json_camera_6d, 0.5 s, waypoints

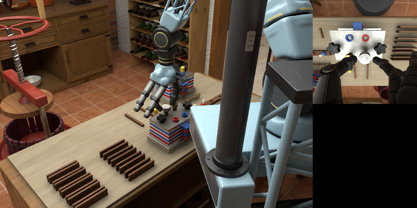R 39 -2 1241, 1 86 51, -76 34 -55, 44, tips 0 -35 176, 30 124 158, 0 33 179, -30 124 158. Base. Camera 810, -1 -86 -51
{"arm": {"position": [0.039, -0.002, 1.241], "rotation": [0.647, 0.383, -0.660, -0.763, 0.336, -0.553], "gripper": 0.044, "thumb": [0.000, -0.035, 0.176], "index": [0.030, 0.124, 0.158], "middle": [0.000, 0.033, 0.179], "ring": [-0.030, 0.124, 0.158]}, "base": [0.000, 0.000, 0.000]}

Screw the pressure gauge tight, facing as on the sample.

{"arm": {"position": [0.040, -0.002, 1.241], "rotation": [0.986, -0.097, 0.139, 0.169, 0.503, -0.847], "gripper": 0.044, "thumb": [0.000, -0.035, 0.176], "index": [0.030, 0.124, 0.158], "middle": [0.000, 0.033, 0.179], "ring": [-0.030, 0.125, 0.157]}, "base": [0.000, 0.000, 0.000]}
